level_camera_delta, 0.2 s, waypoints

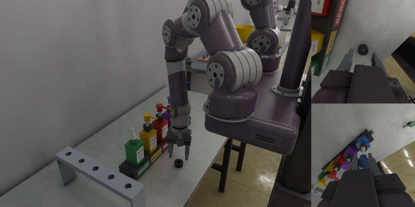R 108 426 1032, 0 100 -1, 88 0 47, 30. L 79 633 736, 0 100 0, 97 0 -24, 56. Base. Camera 688, -1 46 89, 100 3 0

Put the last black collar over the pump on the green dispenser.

R500514500500502500491 L500500500 B500500500
